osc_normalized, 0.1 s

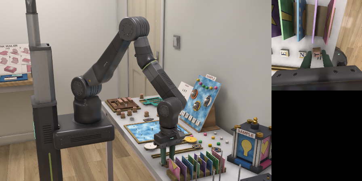R 287 -485 30, 0 0 -100, -98 -20 0, 30. Base. Camera -217 -1478 653, 33 90 -28, 94 -35 -1

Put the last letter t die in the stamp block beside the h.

[0.000, 0.000, 0.000, 0.000, 0.000, 0.000, 1.00, 0.000, 0.000, 0.000]
